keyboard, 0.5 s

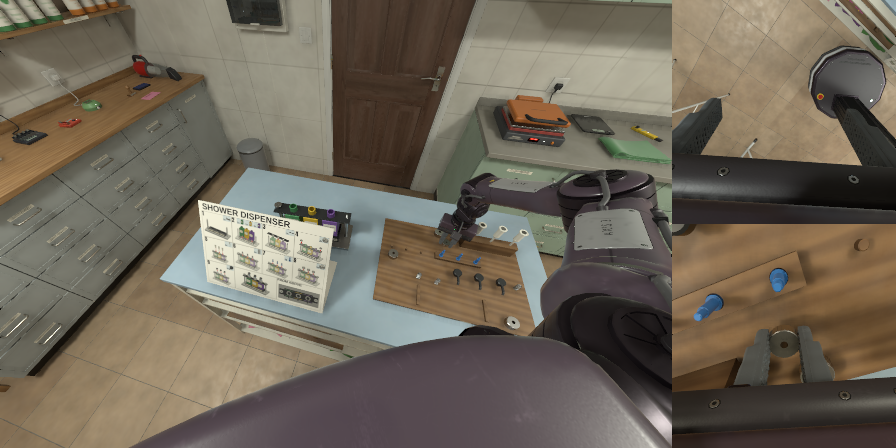R 416 709 464, 0 100 0, -87 0 49, 24. L -542 291 38, 0 100 0, 95 0 30, 110. Base. Head -17 52. Camera 749, 0 79 61, 100 0 0

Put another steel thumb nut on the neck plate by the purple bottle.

R> a84 r41 w13 q34 x24
